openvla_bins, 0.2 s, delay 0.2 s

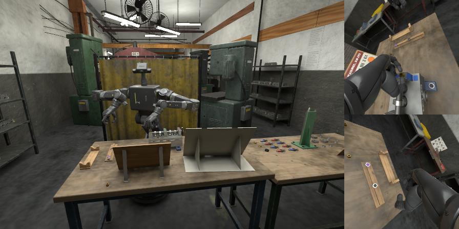R -476 73 1251, -7 94 33, -67 20 -71, 18, tips 17 24 107, 17 70 108, 6 43 74, -10 40 66, -22 39 60. L -172 119 1295, 1 97 26, 83 -15 53, 7, tips 17 -31 106, 20 -62 108, 7 -45 69, -10 -42 62, -21 -40 55. Base. Camera 590, -1 -97 -26

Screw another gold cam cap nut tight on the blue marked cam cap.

128 128 128 128 128 128 47 128 128 128 128 128 128 128 128 128 128 128 128 128 128 128 128 128 128 128 128 128 0 127 124 127 129 132 127 128 128 128 128 128 128 128 128 128 128 128 128
